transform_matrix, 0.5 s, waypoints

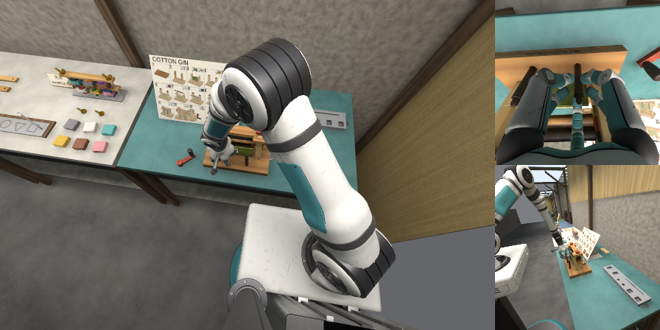R 427 367 899, 23 1 -97, 82 54 20, 29, tips 0 -22 147, 21 -7 146, 14 18 147, -13 18 147, -21 -7 147. Base. Camera 3 199 1723, 43 7 -90, 16 -99 0
matrix: -0.527 0.817 0.233 0.427 0.841 0.540 0.008 0.367 -0.119 0.200 -0.972 0.899; gripper: 0.029; thumb: 0.000 -0.022 0.147; index: 0.021 -0.007 0.146; middle: 0.014 0.018 0.147; ring: -0.013 0.018 0.147; little: -0.021 -0.007 0.147
base: 0.000 0.000 0.000

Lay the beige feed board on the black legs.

matrix: -0.527 0.815 0.242 0.412 0.841 0.541 0.007 0.364 -0.125 0.207 -0.970 0.939; thumb: 0.000 -0.023 0.146; middle: 0.013 0.018 0.147
base: 0.000 0.001 0.000
